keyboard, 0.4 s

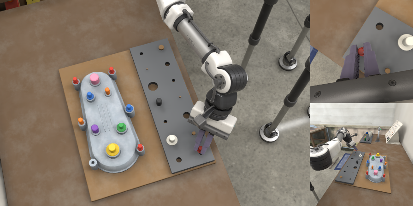R 108 1068 358, -26 84 -48, -88 0 47, 10. Base. Camera 1134, -1 91 42, 100 1 0

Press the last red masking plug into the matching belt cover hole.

> a67 r50 s4 e4 x10
